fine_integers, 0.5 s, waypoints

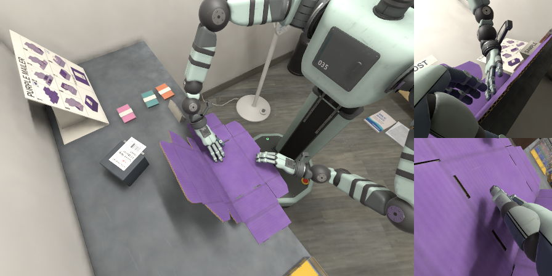R 469 -135 769, 0 0 -100, -8 100 0, 25, tips 46 87 62, 22 120 82, 4 131 83, -15 121 83. L 325 43 778, 50 -57 -65, -44 48 -76, 66, tips 13 0 105, 18 -78 106, 4 -79 105, -10 -79 102. Base. Camera 689 197 1510, -27 -43 -86, -85 53 0
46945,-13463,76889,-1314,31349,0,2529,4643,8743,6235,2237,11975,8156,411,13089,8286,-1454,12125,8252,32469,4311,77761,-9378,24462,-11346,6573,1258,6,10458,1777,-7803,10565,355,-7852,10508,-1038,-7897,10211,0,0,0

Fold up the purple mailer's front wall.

46644,-13910,75584,-1183,31541,-1305,1045,4616,8694,6243,2235,11888,8280,197,10912,10190,-1461,11511,8766,33300,4140,83053,-9394,24753,-11057,6546,1243,-36,10439,1782,-7818,10563,354,-7869,10509,-1039,-7818,10216,-8,-3,-2
